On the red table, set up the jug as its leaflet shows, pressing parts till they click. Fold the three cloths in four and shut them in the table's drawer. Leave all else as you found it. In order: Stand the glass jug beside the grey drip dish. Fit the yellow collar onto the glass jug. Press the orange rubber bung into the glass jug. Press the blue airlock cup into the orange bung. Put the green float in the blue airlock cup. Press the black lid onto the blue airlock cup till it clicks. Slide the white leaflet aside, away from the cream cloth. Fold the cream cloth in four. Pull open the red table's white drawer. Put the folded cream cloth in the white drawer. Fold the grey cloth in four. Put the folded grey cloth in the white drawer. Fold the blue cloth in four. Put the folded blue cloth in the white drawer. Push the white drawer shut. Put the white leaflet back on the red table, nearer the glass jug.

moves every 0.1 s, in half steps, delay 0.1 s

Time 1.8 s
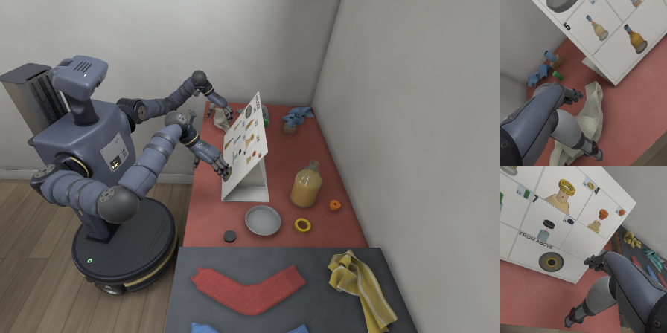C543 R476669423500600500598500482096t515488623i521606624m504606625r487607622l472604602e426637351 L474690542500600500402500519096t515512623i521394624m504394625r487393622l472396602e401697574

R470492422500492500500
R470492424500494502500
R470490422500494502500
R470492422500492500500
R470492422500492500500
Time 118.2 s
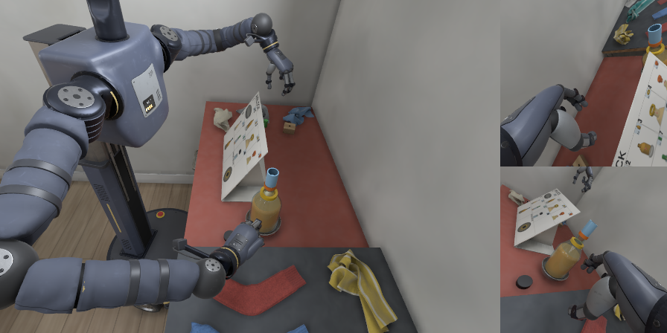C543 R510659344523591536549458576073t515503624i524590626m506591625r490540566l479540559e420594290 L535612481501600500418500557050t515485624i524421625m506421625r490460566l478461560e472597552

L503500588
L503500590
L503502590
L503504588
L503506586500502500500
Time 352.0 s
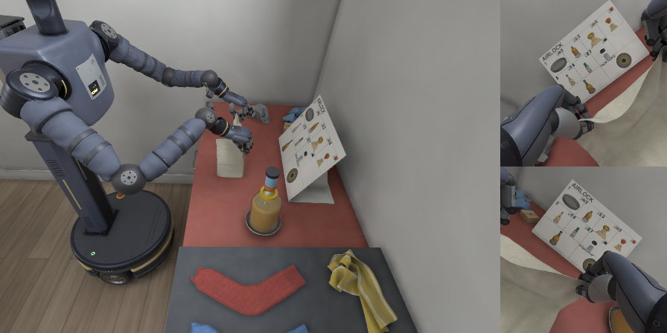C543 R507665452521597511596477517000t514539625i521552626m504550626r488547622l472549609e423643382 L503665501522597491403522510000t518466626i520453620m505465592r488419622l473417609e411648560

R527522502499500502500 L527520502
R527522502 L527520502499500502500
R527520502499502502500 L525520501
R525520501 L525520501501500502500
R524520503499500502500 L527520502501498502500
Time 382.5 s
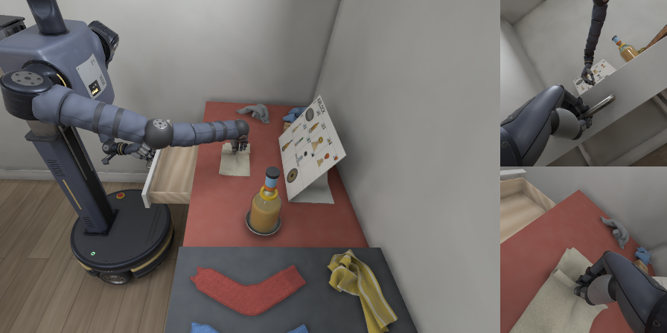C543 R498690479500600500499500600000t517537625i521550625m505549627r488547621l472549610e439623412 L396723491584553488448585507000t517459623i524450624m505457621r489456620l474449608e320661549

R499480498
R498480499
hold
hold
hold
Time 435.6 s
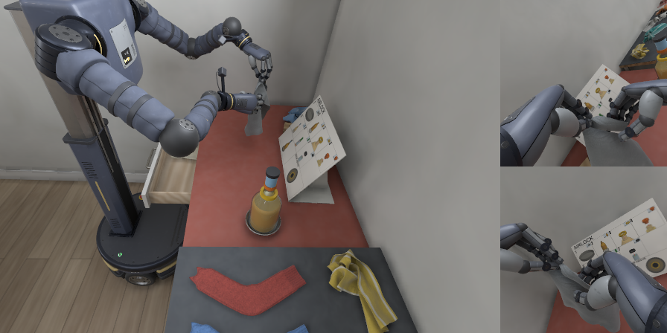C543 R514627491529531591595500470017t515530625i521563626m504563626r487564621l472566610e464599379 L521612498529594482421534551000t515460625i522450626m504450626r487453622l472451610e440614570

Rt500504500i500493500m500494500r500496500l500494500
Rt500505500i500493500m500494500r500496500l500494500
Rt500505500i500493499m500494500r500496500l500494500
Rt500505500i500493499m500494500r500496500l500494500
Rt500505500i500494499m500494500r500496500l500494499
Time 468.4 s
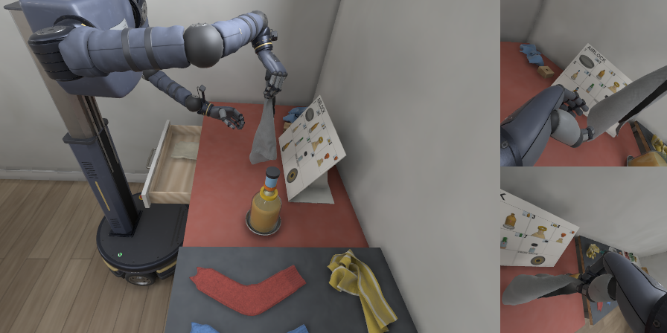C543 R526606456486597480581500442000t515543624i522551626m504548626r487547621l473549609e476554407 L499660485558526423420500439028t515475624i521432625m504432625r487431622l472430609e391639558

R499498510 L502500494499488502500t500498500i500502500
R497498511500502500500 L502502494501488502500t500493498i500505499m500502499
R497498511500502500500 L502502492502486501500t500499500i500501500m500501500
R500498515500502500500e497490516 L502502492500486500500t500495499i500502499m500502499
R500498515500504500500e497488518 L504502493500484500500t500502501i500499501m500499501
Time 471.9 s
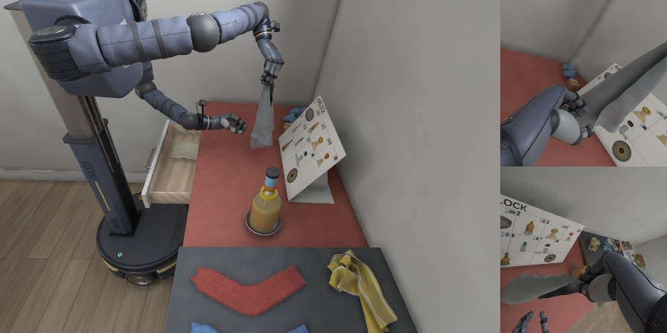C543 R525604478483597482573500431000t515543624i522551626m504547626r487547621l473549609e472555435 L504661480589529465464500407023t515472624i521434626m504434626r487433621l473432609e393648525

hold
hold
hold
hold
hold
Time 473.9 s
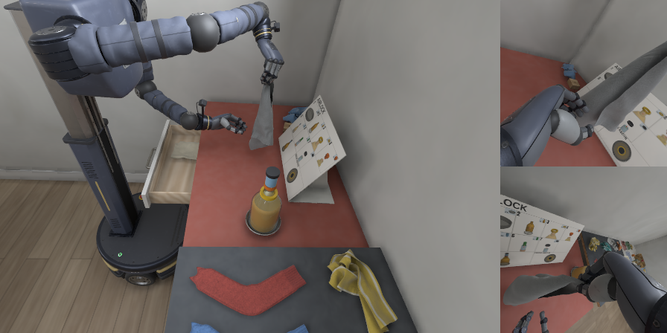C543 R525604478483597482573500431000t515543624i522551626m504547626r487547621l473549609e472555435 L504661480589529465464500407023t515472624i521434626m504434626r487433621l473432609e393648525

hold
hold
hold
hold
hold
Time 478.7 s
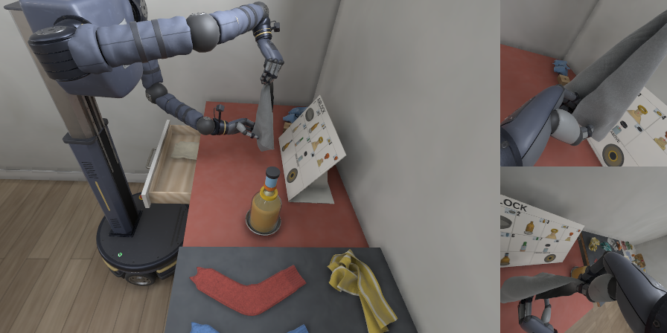C543 R524604478483597482573500431000t515543624i522551626m504547626r487547621l473549609e472555435 L521663475589529465464500407023t515472624i521434626m504434626r487433621l473432609e407647517

hold
hold
hold
hold
hold
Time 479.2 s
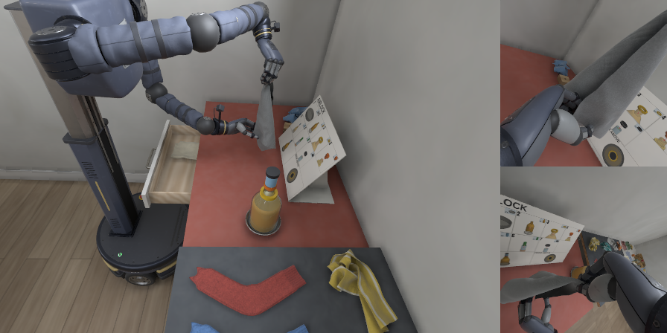C543 R525604478483597482573500431000t515543624i522551626m504547626r487547621l473549609e472555435 L521663475589529465464500407023t515472624i521434626m504434626r487433621l473432609e407647517

hold
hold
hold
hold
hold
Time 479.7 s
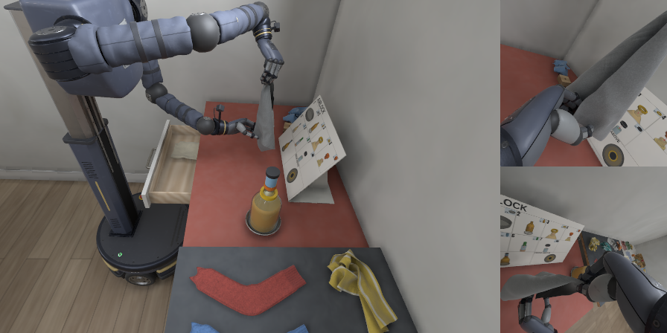C543 R525604478483597482573500431000t515543624i522551626m504547626r487547621l473549609e472555435 L521663475589529465464500407023t515472624i521434626m504434626r487433621l473432609e407647517

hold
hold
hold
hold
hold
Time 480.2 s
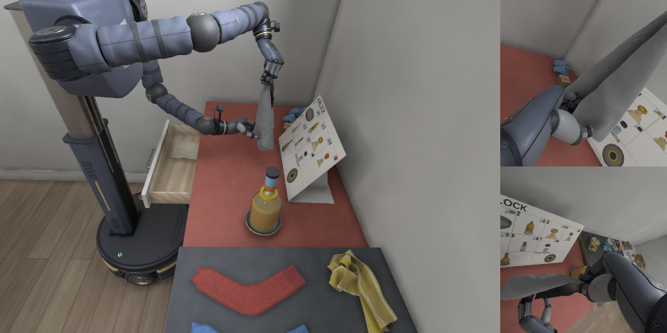C543 R525604478483597482573500431000t515543624i522551626m504547626r487547621l473549609e472555435 L521663475589529465464500407023t515472624i521434626m504434626r487433621l473432609e407647517

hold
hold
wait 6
Lt500495500i500506499m500506499r500505500l500505500
hold
Li500506500m500505500r500505500l500505500
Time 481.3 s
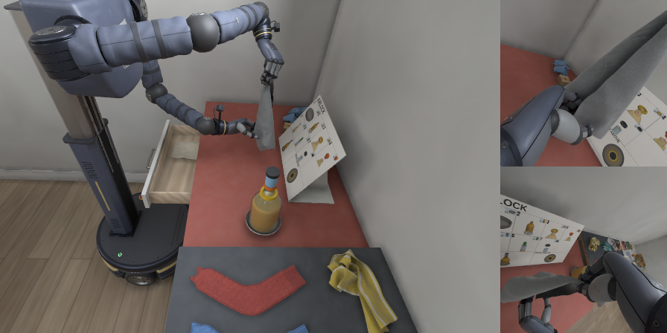C543 R525604478483597482573500431000t515543624i522551626m504547626r487547621l473549609e472555435 L521663475589529465464500407018t515470624i521437625m504438625r487436622l473435609e407647517

Lt500496500i500504500m500504500r500505500l500505500
Lt500496500i500504500m500504500r500505500l500505500
Lt500496500i500505500m500505500r500505500l500505500
Lt500496500i500505500m500505500r500505500l500505500
Lt500496500i500505500m500505500r500505500l500505500
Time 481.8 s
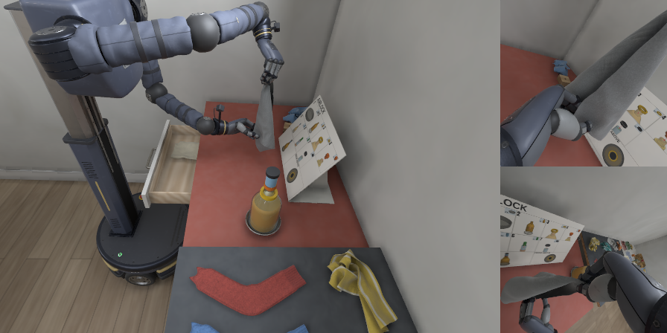C543 R525604478483597482573500431000t515543624i522551626m504547626r487547621l473549609e472555435 L521663475589529465464500407004t515464624i521444626m504445625r487444622l472443609e407647517

Lt500496500i500505500m500505500r500505500l500506500
Lt500495500i500505499m500505500r500505500l500506500
Lt500494500i500506499m500505500r500505500
Lt500492499
Lt500491497m500503498
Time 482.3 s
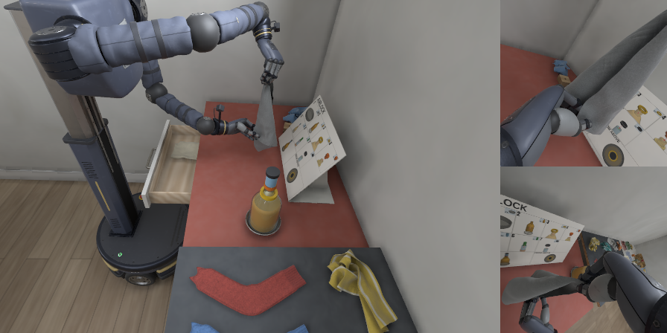C543 R525604478483597482573500431000t515543624i522551626m504547626r487547621l473549609e472555435 L521663475589529465464500407000t515462626i522449626m504450627r487452622l472451610e407647517

Lt501485495i499509497m501505497
Lt501481493i498512496m501507496
hold
hold
hold
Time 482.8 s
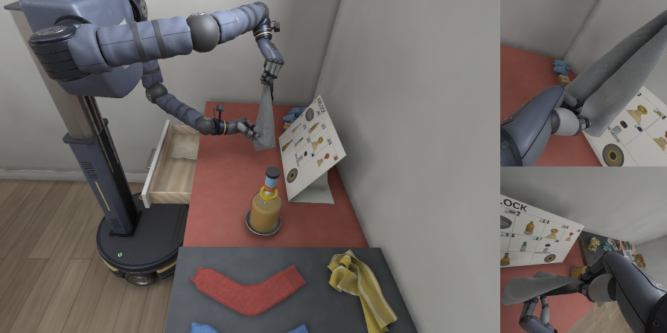C543 R525604478483597482573500431000t515543624i522551626m504547626r487547621l473549609e472555435 L521663475589529465464500407000t515460625i521449626m504450626r487453622l472451609e407647517

hold
hold
hold
hold
hold
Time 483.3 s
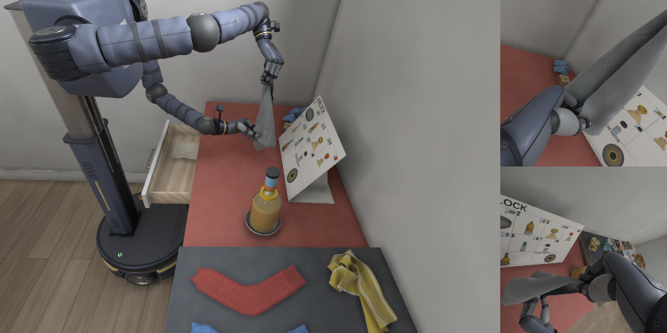C543 R525604478483597482573500431000t515543624i522551626m504547626r487547621l473549609e472555435 L521663475589529465464500407000t515460625i521449626m504450626r487453622l472451609e407647517

hold
hold
hold
hold
hold
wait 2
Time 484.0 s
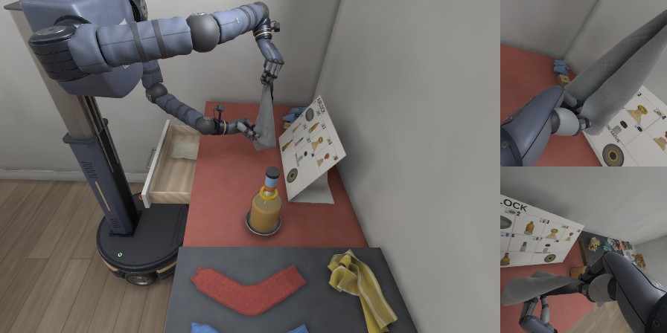C543 R525604478483597482573500431000t515543624i522551626m504547626r487547621l473549609e472555435 L521663475589529465464500407000t515460625i521449626m504450626r487453622l472451609e407647517

R497500497506502495500 L496498505504502501500
R492500491509504492500 L492498512508504500500e497500522
R489500488511504491500 L491498516508504500500
R489500488512502489500 L492496514510502501500
R489502488512502489500e509492457 L492496514510502501500
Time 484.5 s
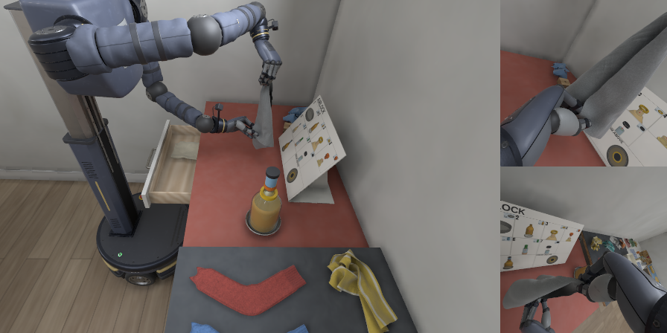C543 R523605477489599489571500430000t515543624i522551626m504547626r487547621l473549609e474555429 L520662477588532465461505408000t515460625i521449626m504450626r487453622l472451609e406647520

R489502488512504489500 L489494515511504499500
R489500488514502488500 L488494517513504500500
R486502490515502486500 L488494519512504502500
R485504487515502486500 L490494520512504502500
R487504488515502486500 L490492518513504500500
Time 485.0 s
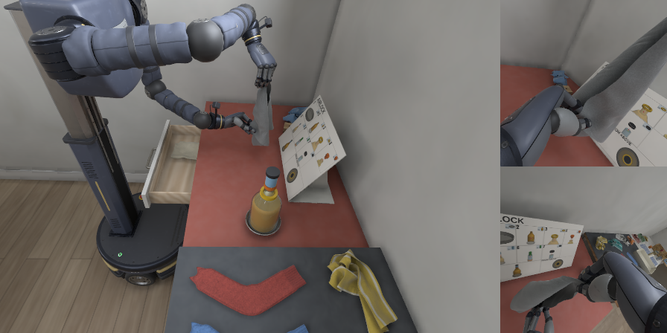C543 R520605474501600502570500428000t515543624i522551626m504548626r487547621l473549609e476554416 L517661482587536466458514410000t515460625i521449626m504450626r487453622l472451609e404648526

R487504488515502484500 L488494517515504500500
R485506489515502484500 L488492519515504500500
R483506487515502484500 L487492521515504500500
R485506487515502484500 L488490519515504500500
R485508487518502482500 L488490519514506502500
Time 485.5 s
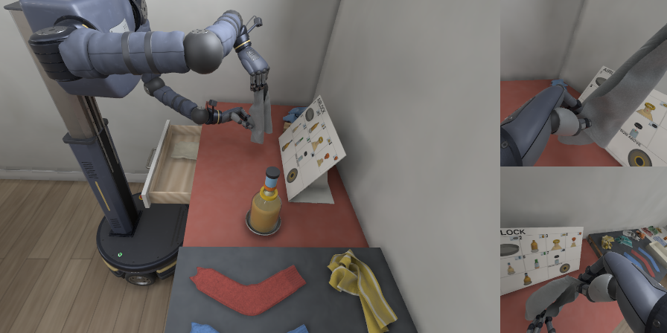C543 R517607471517597516568500427000t515543624i522551626m504548626r487547621l473549609e477556404 L514659488585541468455526415000t515460625i521449626m504450626r487453622l472451609e401647532

R485508487518504482500 L488490519514506502500
R485510489517504484500 L485490521516504501500
R485510489517504484500e495510467 L485488521516504501500e495492532
R483510488519504485500 L488488519516504501500e496490534
R483510488519506485500 L488488519516506501500
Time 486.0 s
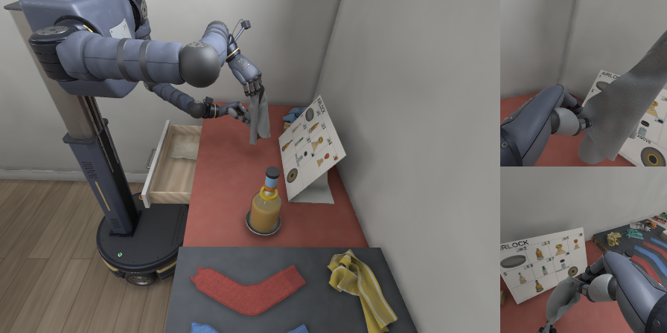C543 R514609469533589531566502425000t515543624i522551626m504548626r487547621l473549609e476560395 L510657493583547470451537421000t515460625i521449626m504450626r487453622l472451609e398646540

R485512489519506487500 L486486519516506501500
R485512489521508487500 L486486519516506501500
R484512491522508490500 L486486519516504501500
R484514491521510492500 L486486519516504501500
R484514491522512496500 L486486519516506501500
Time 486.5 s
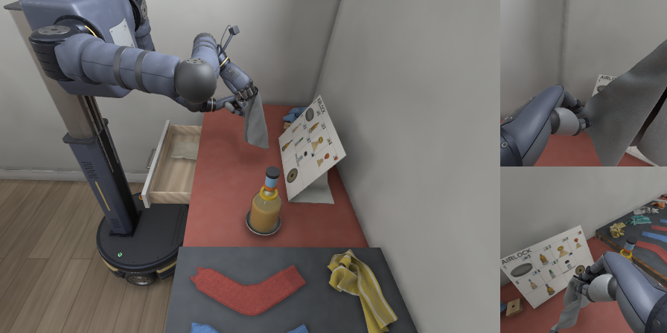C543 R510612467545577545562510422000t515543624i522551626m504548626r487547621l473549609e475566387 L506653498581552474446548431000t515460625i521449626m504450626r487453622l472451609e396643549

R484514491523512499500 L486486519516506501500
R485514493525512499500e490544478 L487486517516504501500
R485514493525514501500e485572481 L487484517516504501500
R484514491525514506500e476596482 L487484517516506501500
R485514493527514506500e470598489 L487484517516506501500
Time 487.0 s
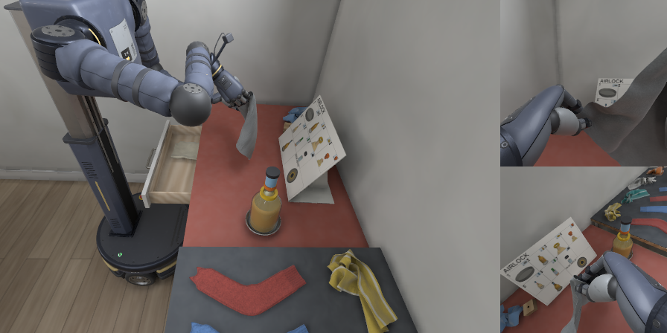C543 R506615465551566555552528419000t515543624i522551626m504548626r487547621l473549609e472578382 L502649503579557478443558442000t515460625i521449626m504450626r487453622l472451609e394640557

R489512495523514507500e473580494 L487484515516506501500
R490508497517512505500e477560499 L487484515516504501500
R492508500515508505500e479550502 L485484514516504501500
R492508498515508507500e479548502 L485484514516506501500
R493508496515510507500e478546504 L488484513516506501500
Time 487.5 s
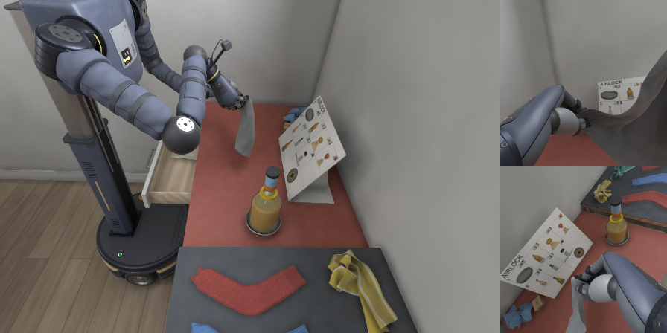C543 R503617464553558561541545421000t515543624i522551626m504548626r487547621l473549609e465598380 L498645508578561484439565455000t515460625i521449626m504450626r487453622l472451609e393635564

R492506498515510507500e477544506 L488484513516504501500
R492506498515508507500e475544507 L488484513514504502500
R492508498515508507500e474544505 L486484510514506502500
R492508498514510508500e474542509 L488484511515506500500
R492508500514510508500e476540511 L489484509515504500500
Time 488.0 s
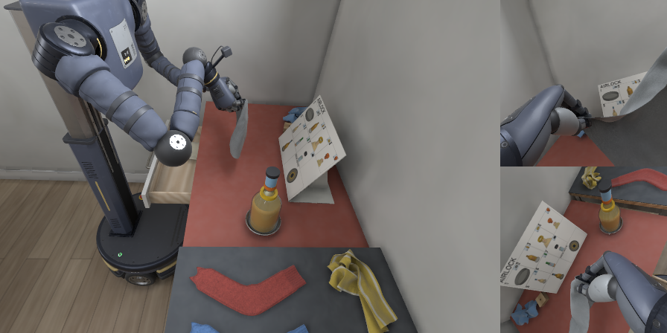C543 R501619463555553564531559425000t515543624i522551626m504548626r487547621l473549609e459610381 L495641511576564489436570468000t515460625i521449626m504450626r487453622l472451609e393630572

R492508500514508508500e474540511 L489484509515504500500
R492508498515508507500e471538512 L489486509515504500500
R492508498516510509500e471536514 L489486509514504502500
R494506500516510509500e472536517 L488486507514504502500
R494506500514510508500e472534517 L489486507513504500500
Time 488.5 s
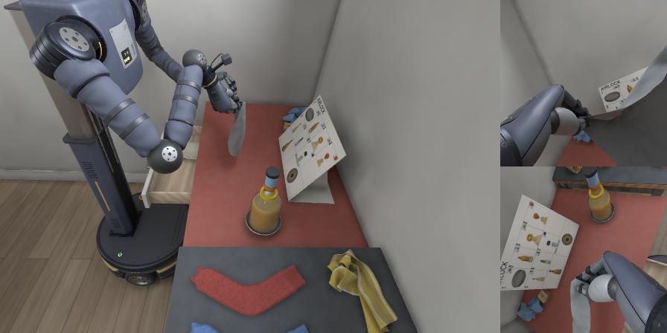C543 R499621463556549567519571432000t515543624i522551626m504547626r487547621l473549609e451621384 L492637514575566495435573480000t515460625i521449626m504450626r487453622l472451609e393625577

R492508498514508508500e470532516 L489486507513504500500
R492508500516508509500e470532516 L490486505512504502500
R494508500516510509500e471530518 L490486505512504502500
R494506498514510508500e471528520 L492486506510504501500
R492506500514508508500e468526522 L492488506510502501500
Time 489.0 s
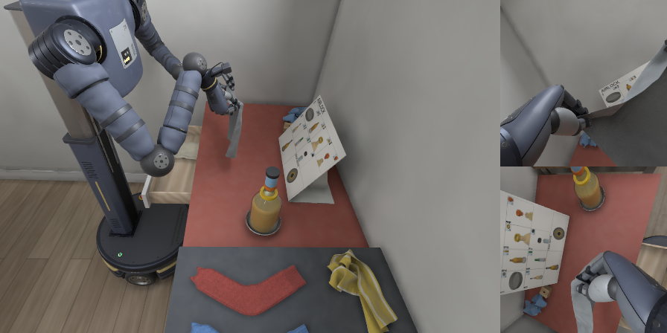C543 R497623463558544569507581442000t515543624i522551626m504547626r487547621l473549609e443629389 L489633516575567500434574491000t515460625i521449626m504450626r487453622l472451609e393620582

R492506500514508508500e468526522 L493490504510502501500
R494508500514508508500e470524522 L493490502508504500500
R494508500514508508500e472522523 L496494501504502499500
R494508500514508508500e472520523
R494506500512510508500e472518523
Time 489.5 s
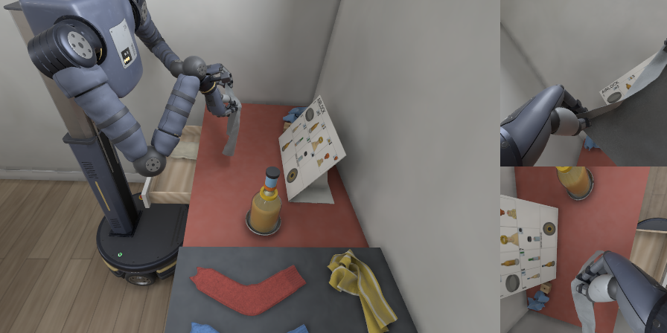C543 R496625463560540570497588453000t515543624i522551626m504547626r487547621l473549609e435636395 L488631517574567503433575497000t515460625i521449626m504450626r487453622l472451609e393617585

R494506500512508508500e472518523
R494508500514508508500
R492508500514508508500e470518524
R492508500518510510500e460520536
R489510501521512513500e454520540
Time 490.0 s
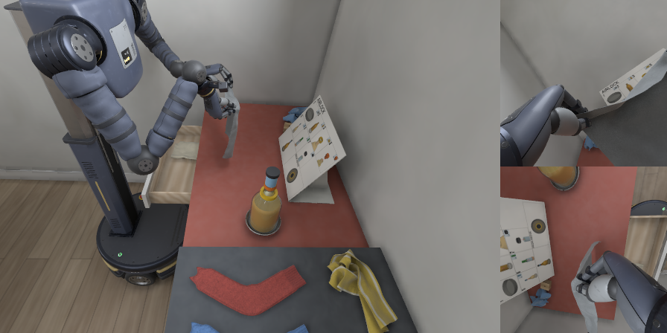C543 R494627463562535570486593466000t515543624i522551626m504547626r487547621l473549609e428641401 L488631517574567503433575497000t515460625i521449626m504450626r487453622l472451609e393617585

R493508502514510508500e469512526
R498502501
hold
hold
hold
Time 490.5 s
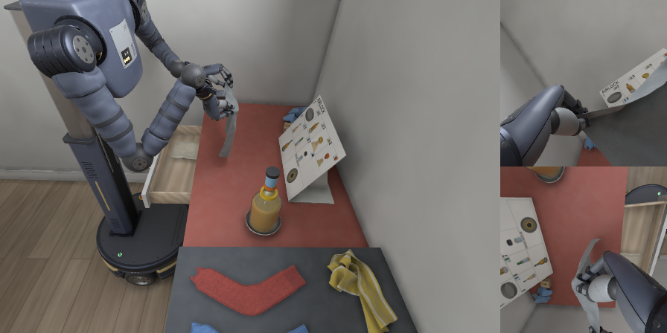C543 R493628463564533569480594474000t515543624i522551626m504547626r487547621l473549609e421644406 L488631517575567503433575497000t515460625i521449626m504450626r487453622l472451609e393617585

R494506500509506505500e480506519
R489510501517510512500e460512536
R489512503521512513500e456510543
R491510503520512510500e457508539
R491510503518512510500e459506538
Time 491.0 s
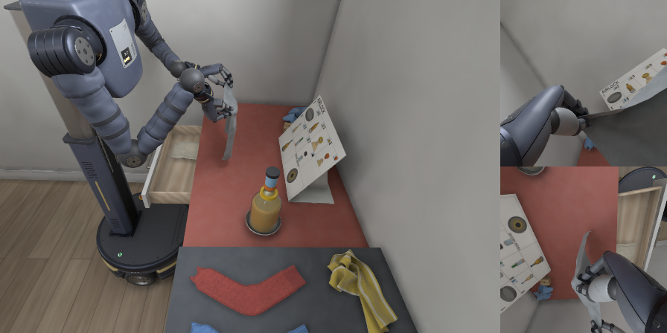C543 R491630463567529569471595488000t515543624i522551626m504547626r487547621l473549609e415645412 L488631517575567503433575497000t515460625i521449626m504450626r487453622l472451609e393617585

R491510502516512509500e465504533
Re479502521
R498502499504502501500
hold
hold
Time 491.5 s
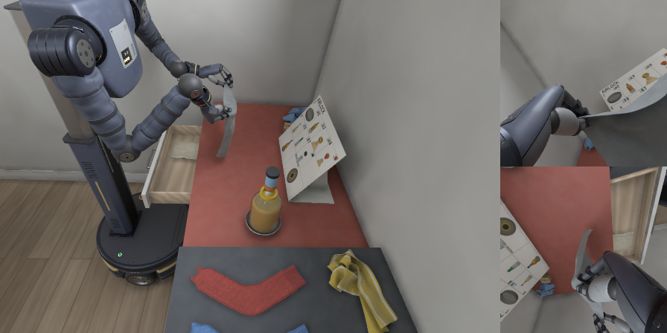C543 R490631464570526567466594499000t515543624i522551626m504547626r487547621l473549609e407646419 L488631517575567503433575497000t515460625i521449626m504450626r487453622l472451609e393617585

hold
hold
hold
hold
hold
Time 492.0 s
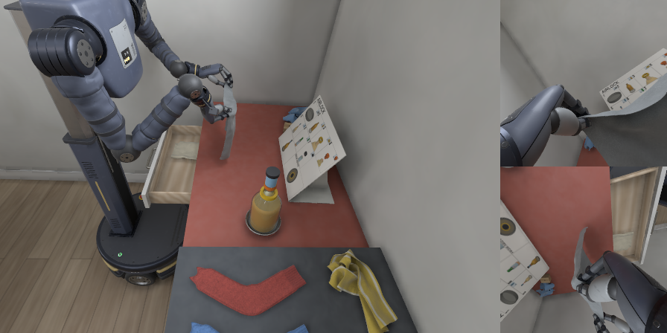C543 R490631464570526567466594499000t515543624i522551626m504547626r487547621l473549609e407646419 L488631517575567503433575497000t515460625i521449626m504450626r487453622l472451609e393617585

hold
hold
hold
hold
hold
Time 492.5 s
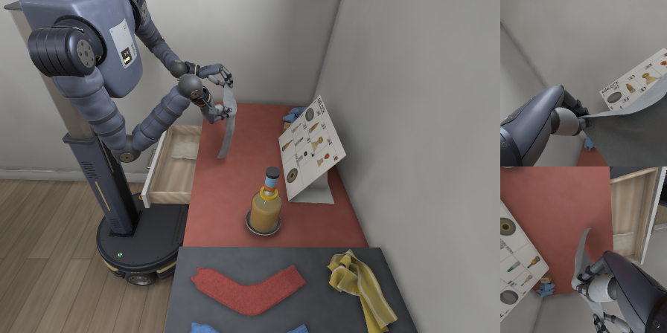C543 R490631464570526567466594499000t515543624i522551626m504547626r487547621l473549609e407646419 L488631517575567503433575497000t515460625i521449626m504450626r487453622l472451609e393617585

hold
hold
hold
hold
hold
hold
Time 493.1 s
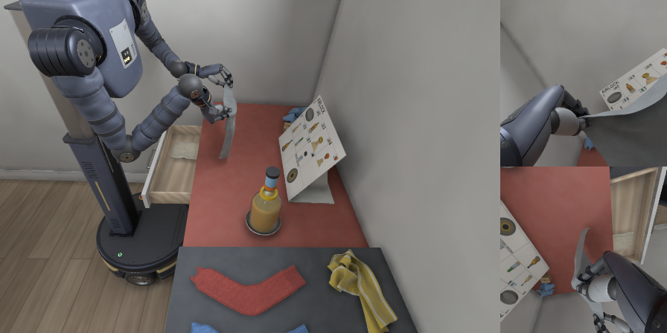C543 R490631464570526567466594499000t515543624i522551626m504547626r487547621l473549609e407646419 L488631517575567503433575497000t515460625i521449626m504450626r487453622l472451609e393617585

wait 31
R502508501499500502500 L502508501501500504500
R504516499501500504500 L506516500500500506500
R507522498501500504500e501502490 L508520500500500506500
R509522498501500504500e504502487 L510522501500500508500
R511524499498500506500e505500489 L512522502500500508500
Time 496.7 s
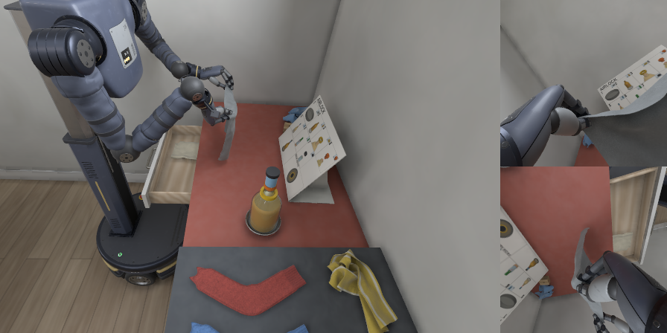C543 R491634464569527567464593499000t515543624i522551626m504547626r487547621l473549609e407646418 L489634517572569503431572497000t515460625i521449626m504450626r487453622l472451609e394618584

R513524498498500506500e507498492 L515524500500500508500
R517524499500500506500e509498492 L516524501501500511500
R521524500500500506500e514498494 L520524502500500513500
R523524501500500506500e518498495 L525522501498500512500
R527522500500500506500e523496494 L529522502499500510500
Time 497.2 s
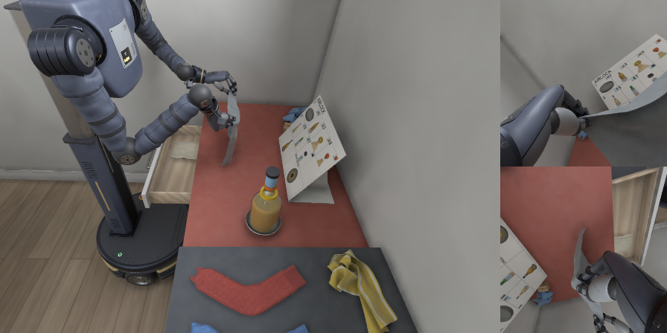C543 R495641464568531567459591499000t515543624i522551626m504547625r487547621l473549609e410646416 L493641517565576503424565497000t515460625i521449626m504450626r487453622l472451609e397619583

R530522499500500506500e526494495 L530520503501500511500
R532522499500500506500e528494496 L532520504500500513500
R532522497500500508500e531492495 L534522504500500515500
R534522498500500508500e533490495 L535522502500500515500
R534524500500500508500e531490495 L535522502498502512500
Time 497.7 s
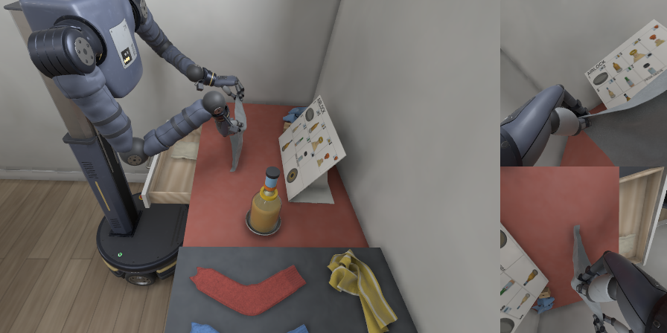C543 R503647463565536567453588498000t515543624i522551626m504547625r487547621l473549609e417645415 L501647518556583503417556497000t515459625i521449626m504450626r487453622l472451609e404621581

R532526499500500508500e531492493 L532524504498502512500
R532526499500500508500e530490490 L532526504500500515500
R532526499500500508500e530488490 L533526502500500515500
R532528499500500508500e530488490 L533526502500500513500
R532528499500500508500e530488490 L532528504500500513500
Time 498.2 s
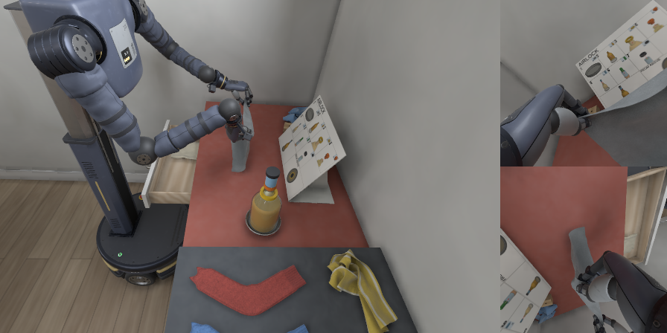C543 R512655463562541567446584498000t515543624i522551626m504547625r487547621l473549609e425642413 L510654519545589502411545497000t515459625i521449626m504450626r487453622l472451609e413621579

R532526499500500506500e531488495 L532528504500500515500
R530526499500500506500e530486492 L532526504500500515500
R530528499500500508500e531484495 L530526503498500512500
R530528499500500508500 L531526501498500512500
R527528500500500508500 L529528502500500513500
